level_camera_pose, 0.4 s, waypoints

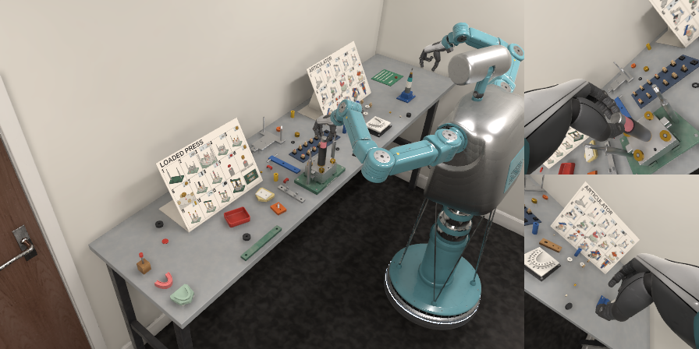R 785 1091 2089, 0 100 1, -74 -1 67, 25, tips 15 19 124, 15 74 126, 7 43 74. L 254 1172 1627, -1 100 4, 75 3 -66, 18, tips 16 -31 124, 24 -65 125, 7 -63 125. Base. Camera 1388, 0 64 76, 100 0 0
R696773772500600501426499567025t500500500i500500500m500500500 L564793657499600504575503434018t500500500i500500500m500500500 B500500500

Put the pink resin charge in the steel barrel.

R696773772500600501426499567024 L564795657498600504575504434003t500494499i499504499m500503499
